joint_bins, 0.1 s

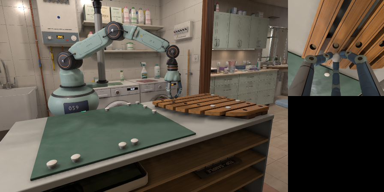R joints -51 57 58 -4 62 53, 415 512 81, 0 -1 -100, 100 0 0, 20, tips 0 -18 147, 17 9 147, -15 9 146. Torso joints 317. Base. Camera 1197 -45 294, -88 42 -21, 43 90 -3

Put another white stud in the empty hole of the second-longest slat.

126 130 125 128 129 130 9 128 128 128 128 128 128 128 128 128 128 128 128 128
